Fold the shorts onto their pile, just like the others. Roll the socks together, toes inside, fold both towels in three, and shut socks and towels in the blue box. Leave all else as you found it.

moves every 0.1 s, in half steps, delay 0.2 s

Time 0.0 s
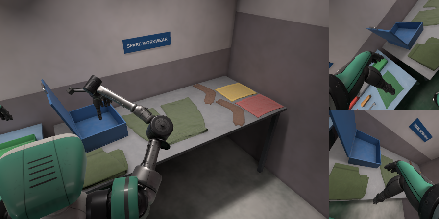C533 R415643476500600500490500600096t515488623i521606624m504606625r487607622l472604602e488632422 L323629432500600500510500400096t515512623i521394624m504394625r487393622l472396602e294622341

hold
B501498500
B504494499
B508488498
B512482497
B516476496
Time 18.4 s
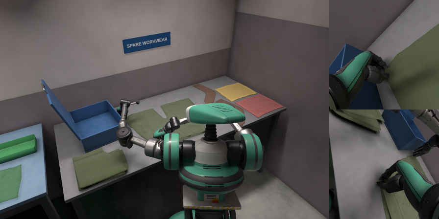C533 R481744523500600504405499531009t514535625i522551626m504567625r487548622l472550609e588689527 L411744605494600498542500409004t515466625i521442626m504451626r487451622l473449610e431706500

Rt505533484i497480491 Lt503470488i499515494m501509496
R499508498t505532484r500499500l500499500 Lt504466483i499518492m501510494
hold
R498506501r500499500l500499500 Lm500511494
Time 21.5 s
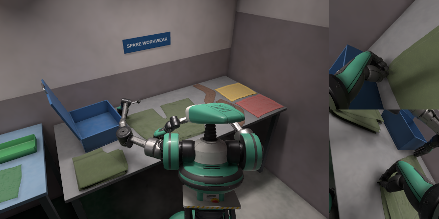C533 R482741523501600503405500531001t513540624i521552626m505560624r487551622l472553609e589688527 L413739606491600499543502410000t516459624i522445625m503452626r488453622l473451610e432705501

R513470505497498502500 L525454511503500508500
R513468505495500503500 L525454511503500508500
R513470505495500503500 L527454513506500508500
R515470507496500505500e526480499 L527456513505500507500
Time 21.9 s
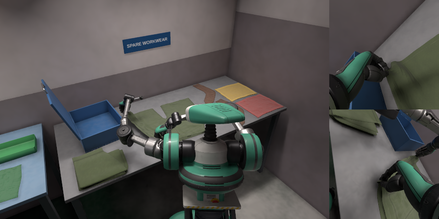C533 R484736524499600502405499531001t513540624i521552626m505560624r487551622l472553609e592687528 L417731608487599501542506410000t516459624i522445625m503452626r488453622l473451610e433703503

R515470507496500505500e524470495 L528456515505498507500
R517470507496500505500e527474496 L529458513503498508500
R519472506495500503500 L530460515504500509500
R519470509496500505500 L530458515506500508500
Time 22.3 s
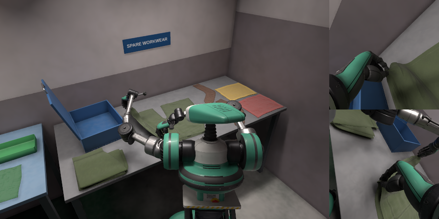C533 R487729526496600499405496531001t513540624i521552626m505560624r487551622l472553609e597682527 L423721612481598504543512410000t516459624i522445625m503452626r488453622l473451610e435701506

R517472507496498505500 L530460515505500507500
R519472509496498505500 L530460515505500507500
R519474506496500505500 L530464515503500508500
R519478506495500503500 L529466513505500507500
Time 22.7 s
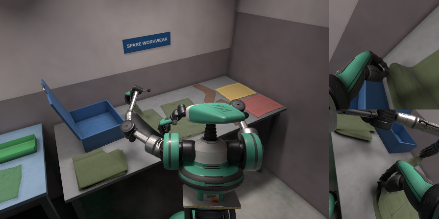C533 R490724527493600497405494530001t513540624i521552626m505560624r487551622l472553609e602682528 L428714615477597507542516411000t516459624i522445625m503452626r488453622l473451610e438699509

R516480506497500502500 L525474511503498505500
R511486505 L519480509502500503500
R506492501498500501500
L503496500501500502500
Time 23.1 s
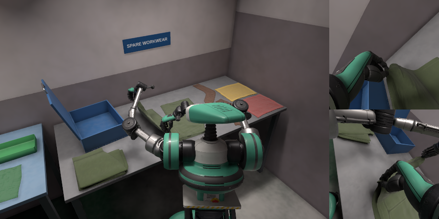C533 R494720529490599495405493531001t513540624i521552626m505559624r487551622l472553609e606682528 L433708617473596509542520411000t516459624i522445625m503453626r488453622l473451610e441697513

hold
R500500500
hold
L500498500
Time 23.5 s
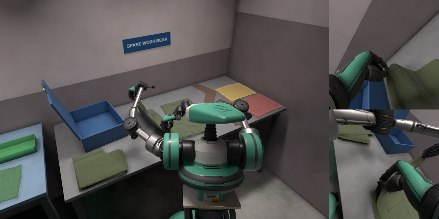C533 R494720529490599494405492531001t513540624i521552626m505559624r487551622l472553609e606683528 L433708617472596509542520411000t516459624i522445625m503453626r488453622l473451610e441697513

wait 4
B501499497
B505494486
B512486468
B518477450
B522471438
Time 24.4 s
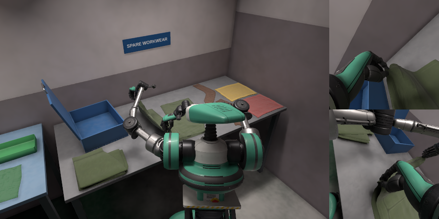C533 R496720531490599494406493533001t513540624i521552626m505560624r487551622l472553609e612683527 L438708621473596510540520410000t516459624i522445625m503453626r488453622l473451610e447697519

B523469433
B523470434
B520474442
B515481456
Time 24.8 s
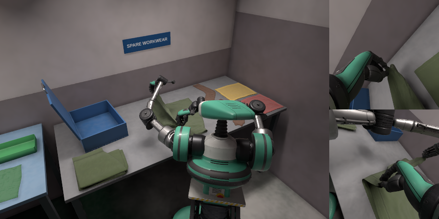C533 R528720547489599496413492549001t513540624i521552626m505560624r487551622l472553609e641683523 L486708645475596514523520405000t516459624i522445625m503452626r488453622l473451610e477697544

B509489474
hold
hold
hold
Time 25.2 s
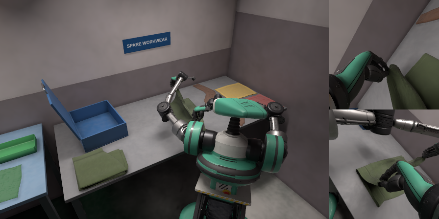C533 R548720553488599497419492558001t513540624i521552626m505560624r487551622l472553609e654683518 L517708656476596517513520403000t516459624i522445625m503452626r488453622l473451610e493697554

hold
hold
hold
hold
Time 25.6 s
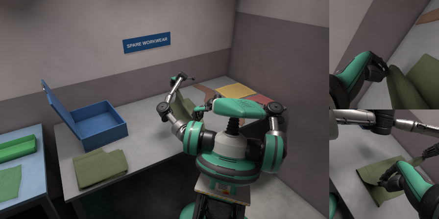C533 R547720553489599497419492558001t513540624i521552626m505560624r487551622l472553609e654683518 L516708656476596517513520403000t516459624i522445625m503452626r488453622l473451610e492697554

hold
hold
hold
hold
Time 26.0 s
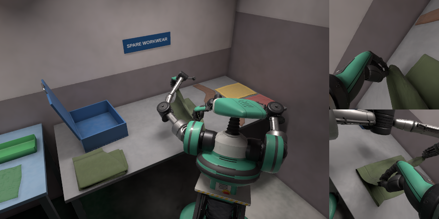C533 R547720553489599497419492558001t513540624i521552626m505560624r487551622l472553609e654683518 L516708656476596517513520403000t516459624i522445625m503452626r488453622l473451610e492697554

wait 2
R504504502498500501500 L507504503500500503500
R510508503497502502500 L516510506501498504500
R515512507495502503500 L526516509500496507500
R517514507495502503500 L530520511500496507500
R519518509495502506500 L534524513501496509500
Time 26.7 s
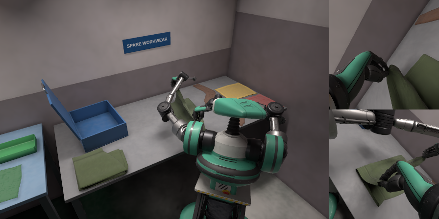C533 R548721554488599496419492559000t513540624i521552626m505560624r487551622l472553609e655684518 L518709656474595517513521403000t516459624i522445625m503452626r488453622l473451610e494697555

R521520509493504507500 L535530514500496510500
R520522508492504506500 L537532513500496510500
R519522509492504506500 L534532513500496510500
R516520508493504507500 L533532511501496512500
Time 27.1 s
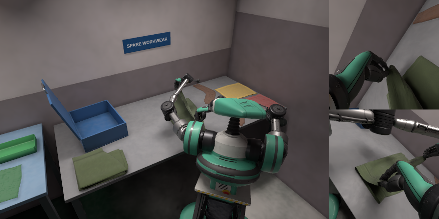C533 R552725555483598492421492561000t513540624i521552626m505560624r487551622l472553609e660689518 L524715659468593515515521403000t516459624i522445625m503452626r488453622l473451610e501698558

R516520508493504507500 L531534512501494512500
R515522507495504506500 L530536511500494510500
R513524505495502506500 L529538509500496510500
R513524505493502507500 L526538509500496510500
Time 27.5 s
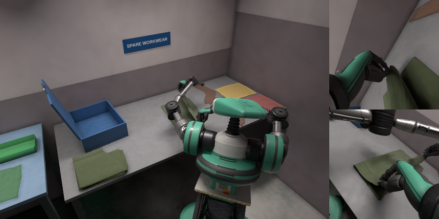C533 R555730557478597487423491563000t513540624i521552626m505560624r487551622l472553609e663693517 L531723662460590514517522404000t516459624i522445625m503452626r488453622l473451610e509700561

R513524505493504507500 L527538510500496510500
R512524506493504507500 L526540509499496508500
R509522506493504507500 L523542508499496508500
R508522504493504507500 L520540508499496508500
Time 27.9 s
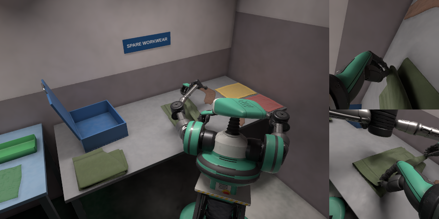C533 R558735558473595483425490566000t513540624i521552626m505560624r487551622l472553609e666699516 L536731664453588511519522404000t516459624i522445625m503452626r488453622l473451610e517703563

R508520504495502506500 L516536506499496508500
R507516503496502505500 L512530503500498507500
R504510502497502502500 L510522503501498504500
R500506500
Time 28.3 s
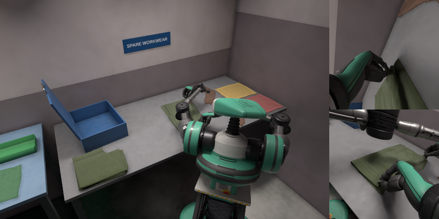C533 R559739559468593480427490567000t513540624i521552626m505560624r487551622l472553609e668703515 L540738665448585509520522405000t516459624i522445625m503453626r488453622l473451610e525705564

L503504500
hold
R500500500
hold
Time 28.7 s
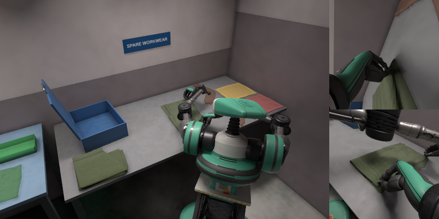C533 R559740559468592479427490568000t513540624i521552626m505560624r487551622l472553609e668703515 L540740665447585509520523405000t516459624i522445625m503453626r488453622l473451610e527706564

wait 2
Rt506526488i498482492m500498499r500502500l500502501 Lt502474487i498513494m502507495r500498500l499498500
Rt504507496i500499499m500505500r500512501l497511502 Lt500492495i498500498m501493499r499489501l498489501
Rt502484501i499516501m499514502r500523501l499521501 Lt499514500i499486500m500481500r499479501l499477501
Rt501475501i499522500m499515501r501518500l501521499 Lt498523501i499484500m501479500r500478501l500476500
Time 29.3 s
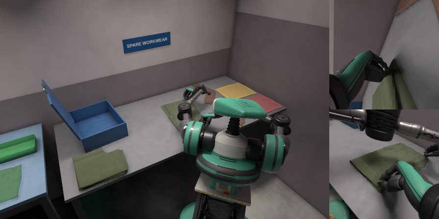C533 R559740559468592479427490568003t513541623i522554626m505563624r487558622l470560611e668703515 L540740665448585509520523405000t516458623i522443625m504448625r487446622l471444610e526706564

Rt502473501i498521499m500512501r501511499l502512499 Lt499525502i499483501m501485500r501487499l501485499
Rt500487500i499513498m500505500r500508499l502508499 Lt500513501i500491501m501489500r501492499l501494499
Rt500497500i500505499l501504499 Lt500503500i500497500m500494500r500495499l501498499
Rr500503500
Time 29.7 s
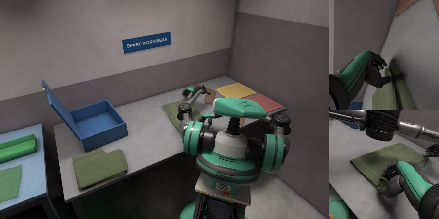C533 R559740559468592479427490568046t515515624i520576626m504577625r488574622l472577610e668703515 L540740665448585509520523405039t515481624i521425625m504429625r488429622l472425610e526706564

hold
Rt500501500
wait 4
R504498499 L504498502
R512496503 L512496503499502498500
R521494505 L522494507499504496500
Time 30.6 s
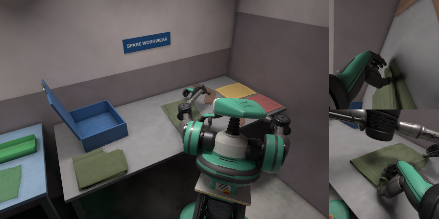C533 R559740559468592479427490568045t515517624i521577625m504577625r488577622l473579609e668703515 L540740665448585509520523405040t515481624i521426625m504425625r487425622l473424609e527706564

R526492509 L529492509501506492500
R527490507 L526490509503508490500
R523486505503502498500 L521486505503508490500
R517482500505504494500 L516480501502508489500
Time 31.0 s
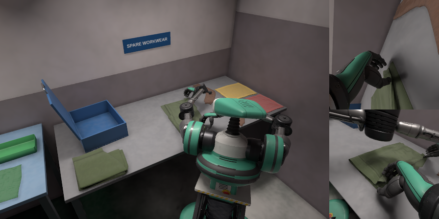C533 R563739561468592479427490568045t515517624i521577625m504577625r488577622l473579609e671704514 L545739667451587511518522404040t515481624i521426625m504425625r487425622l473424609e530705564

R513476498507504493500 L512476499502508486500e476486500
R510474497507504493500 L510472497503506488500
R509468499509506491500 L509468496503506488500
R509466499507506490500 L509466496503508488500
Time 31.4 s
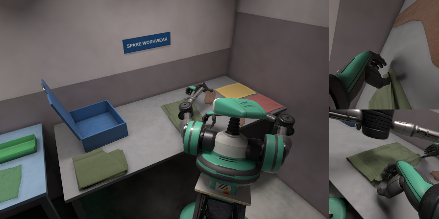C533 R567735561471594483428490569045t515517624i521577625m504577625r488577622l473579609e673700512 L548735668459590515515523404040t515481624i521426625m504425625r487425622l473424609e526703564

R508462497507506490500 L507460495502508486500
R508458497509506491500e498456494 L505456494502508486500
R507454495509504491500 L507452493503506488500
R505452497507504493500 L504452492503506488500
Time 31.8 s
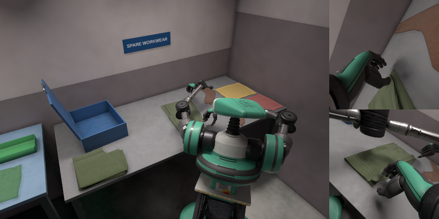C533 R569727561477597491431491572045t515517624i521577625m504577625r488577622l473579609e673692511 L551727667469593519511524403040t515481624i521426625m504425625r487425622l473424609e521701563

R502454496504504492500 L504454492503506488500
R500458497505504494500 L503458493503506490500
R499466496505504494500 L503464493503504493500
R500478497 L501474494501502494500
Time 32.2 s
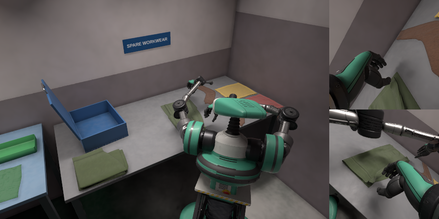C533 R570718561482598495433491574045t515517624i521577625m504577625r488577622l473579609e672685510 L552718666478595523509525404040t515481624i521426625m504425625r487425622l473424609e517699563

R500488497
R500496500
hold
hold
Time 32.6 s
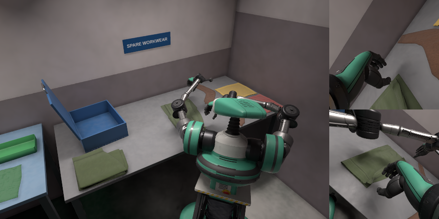C533 R570715561483599497434491574045t515517624i521577625m504577625r488577622l473579609e671683510 L552715665480595523509526404040t515481624i521426625m504425625r487425622l473424609e516698563

R487500509500504497500t500497500i500503500m500503500r500503500l500503500 L489500488497500500500t500503500i500497500m500497500r500498500l500497500
R475502523502508496500t500491500i500508500m500508500r500509500l500508500 L476500473495498496500t500508500i500492500m500492500r500492500l501494500
R461506535503510493500t500490500i500510500m500510500r500510500l500507501 L461504459494496495500t500514500i500487500m500487500r500487500l500487500
R453510541501514492500 L455508451493496493500t500517500i500484500m500484500r500484500l500484498e431506483
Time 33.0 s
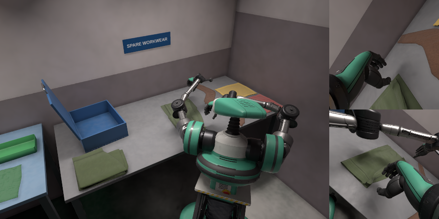C533 R569715562484599497435491575048t515515624i521579625m504579625r488579622l473581609e668682512 L551715664480595522509524403043t515482624i521424625m504424625r487424622l473422609e513699562

R447516543503516490500l501501500 L452514446489496491500t500518500i500483500m500483500r500485500l499485495
R444522545503518490500l500502499 L449520443487494489500t500517499i500486500m500484500r500486500l500488494
R446526541503520490500 L453526445487494489500m500489500r500490500
R448530534505520489500 L458532449486494490500i500496500r500493500l499494497
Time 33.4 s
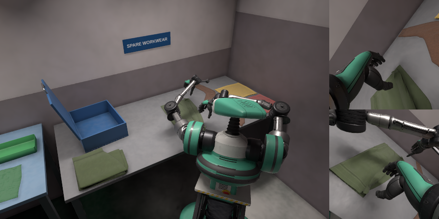C533 R559718570490599500442494581066t515507624i521587625m504587625r488587622l473587610e654679517 L542718654485597516513518403085t515503624i521403625m504404626r487404622l473405607e499701558

R454534525505520489500e425488512 L465536454486494490500i500498500l499495498
R458538520503518490500e430492508 L470538458489494491500
R463546517501518492500 L476542463489494491500i500499500
R465554513500516493500e444524511 L480548468491494491500
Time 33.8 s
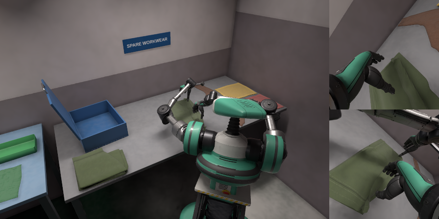C533 R549725578498600503454497589066t515506624i521587625m504587625r488587622l473586610e639677520 L534725642492599507519508402096t515511623i521397625m504396626r487395622l472398603e489704552

R470558509500514493500e454548515 L484554474491494491500
R475556506499512496500e463560517 L489556478494496492500
R480548502499510496500e470544509 L494550485495498493500
R487536499500508497500e478522503 L496538488498498497500
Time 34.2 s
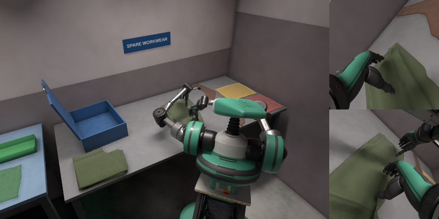C533 R543735580503600502463499593066t515506624i521587625m504587625r488587622l473586610e629686523 L531734637497600502523502403096t515511623i521397625m504396626r487395622l472397603e483707548

R493522497 L498522494
hold
R499500498
hold
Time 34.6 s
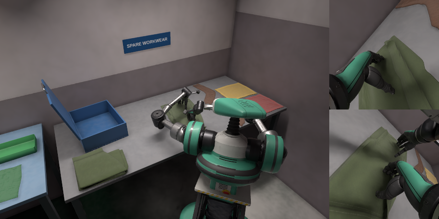C533 R541742580505600502467500594066t515506624i521587625m504587625r488587622l473586610e626689523 L530741635499600500524501403096t515511623i521397625m504396626r487395622l472397603e481708546

L500498500499500498500
hold
hold
R506500501500502500500 L506500501
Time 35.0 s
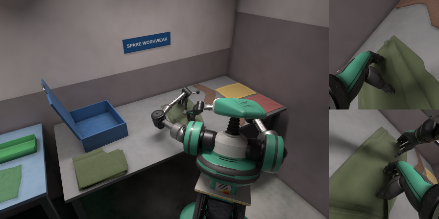C533 R541742580505600502467500594066t515506624i521587625m504587625r488587622l473586610e626689523 L530741635500600500524500403096t515511623i521397625m504396626r487395622l472397603e481708546

R511500502e510512503 L511502502
R518500504e518520504 L520504503
R523502505e521518505 L523504505
R527502507e522510504 L529502506
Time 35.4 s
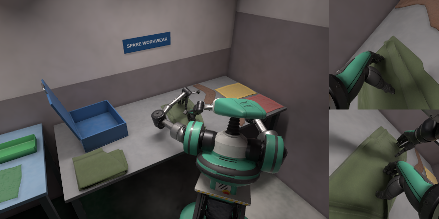C533 R542742580505600502468500595066t515506624i521587625m504587625r488587622l473586610e628691523 L532742635500600500524500403096t515511623i521397625m504396626r487395622l472397603e483708547

R527500507 L529498506
R527500507 L532498507
R529498506 L532498507
R529500506 L533500506502500499500
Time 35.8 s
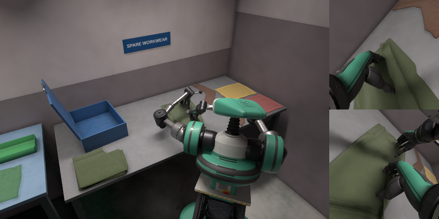C533 R547742582505600502468500595066t515506624i521587625m504587625r488587622l473586610e633692524 L537742637500600500524500403096t515511623i521397625m504396626r487395622l472397603e487709550

R530500508 L532500507
R529500506 L532500507
R530500508 L533500508e525494514
R530500508 L532500507
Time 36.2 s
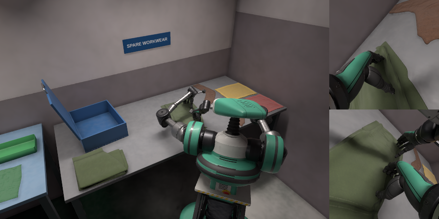C533 R554742583505600502468500595066t515506624i521587625m504587625r488587622l473586610e638692524 L545742638500600500524500403096t515511623i521397625m504396626r487395622l472397603e491710553

R529498506 L532498507
R526500506 L529500506
R525500507 L527500507
R519500506 L522500507
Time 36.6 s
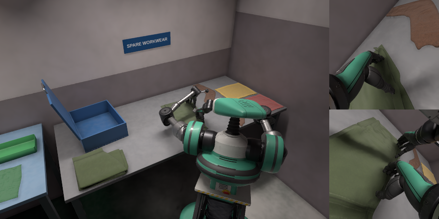C533 R560742585505600502468500595066t515506624i521587625m504587625r488587622l473586610e642692523 L551742640500600500524500403096t515511623i521397625m504395626r487395622l472397603e496709556

R515496504 L515498504
R510482500 L513484501501500502500
R510468497500500503500 L512468499503500500500
R510458497498500504500 L510458497506500501500
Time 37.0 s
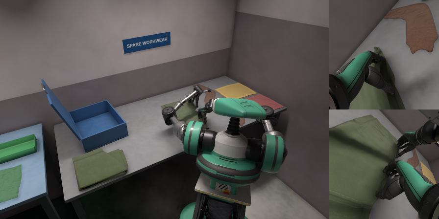C533 R563741586505600502468500595066t515506624i521587625m504587625r488587622l473586610e645691523 L555741641500600500524500403096t515511623i521397625m504395625r487395622l472397603e500709558

R510456497499500506500e513478493 L509456499506500501500
R509458496499500506500e513478493 L509456499506500501500
R509460496498500504500e513484493 L509460499
R505476497e505492497 L506474498503500500500
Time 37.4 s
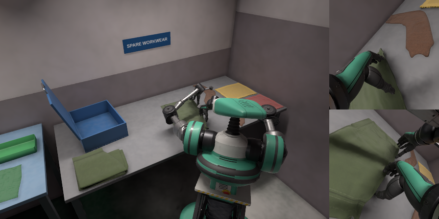C533 R565733585501600501468499595066t515506624i521587625m504587625r488587622l473586610e648687521 L557733641499600504524504403096t515511623i521397625m504395625r487395622l472397603e501706558

R502488499
hold
hold
hold
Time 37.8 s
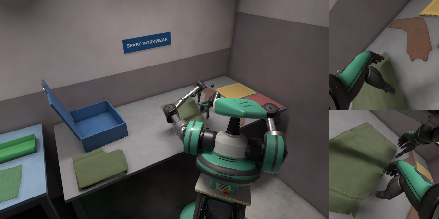C533 R566730585501600500468500595066t515506624i521587625m504587625r488587622l473586610e649686521 L557730641499600505524505403096t515511623i521397625m504395625r487395622l472397603e502705559

hold
R503500500
R504500502501502502500 B499499502
R505500504 B499499504
R507498503500502500500 B499498505
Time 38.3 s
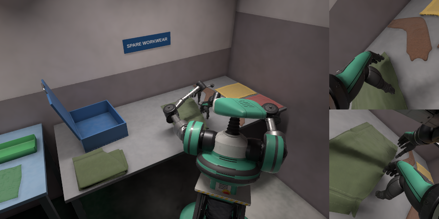C533 R566730585500600500468500595066t515506624i521587625m504587625r488587622l473586610e649686521 L557730641499600505524505403096t515511623i521397625m504395625r487395622l472397603e502705558

R510498503 B499498506
R511500505500504500500 B498497507
R513500505500504500500 B498497508
R513498505500504500500 B498497509
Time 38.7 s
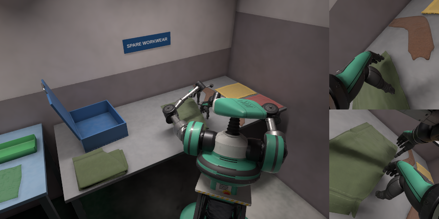C533 R566730585500600500468500595066t515506624i521587625m504587625r488587622l473586610e649687521 L555730640499600505526505403096t515511623i521397625m504395625r487395622l472397603e500705556

R517498507500504500500 B497497511
R516500508500504500500 B497496512
R519500509500506500500 B497495513
R521498509500506500500 B497495514
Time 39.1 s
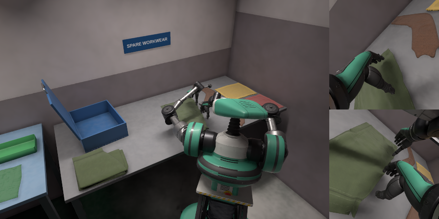C533 R566730585500600500468500595066t515506624i521587625m504587625r488587622l473586610e649687521 L550730638499600505528505404096t515511623i521397625m504395625r487395622l472397603e498705553

R525500511500506500500 B496495515
R523500511500506500500 B496495516
R523498511500506500500 B496494517
R527498513500508500500 B496494518
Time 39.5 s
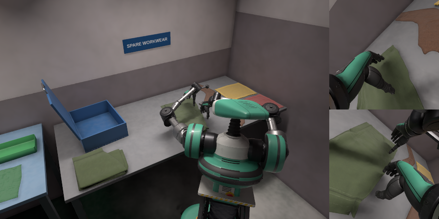C533 R566730585500600500468500595066t515506624i521587625m504587625r488587622l473586610e650687522 L543730635499600505533505406096t515511623i521397625m504395625r487395622l472397603e495705548

R529498513500508500500 B495494518
R529498513500508500500 B495493519
R529498513502508499500 B495493521
R533498516502508499500 B495493522
